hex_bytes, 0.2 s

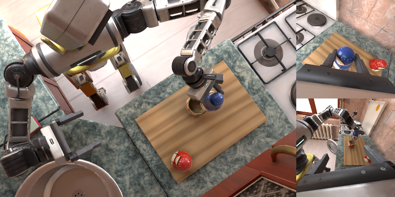R -187 715 5, 82 37 44, 56 -33 -76, 110. L 244 831 113, 64 65 -41, -54 0 -84, 54. Base. Camera 1065, 0 99 14, 100 0 0

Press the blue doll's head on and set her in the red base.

8008008008008008000006E789E7B380F7F97F0994800800800
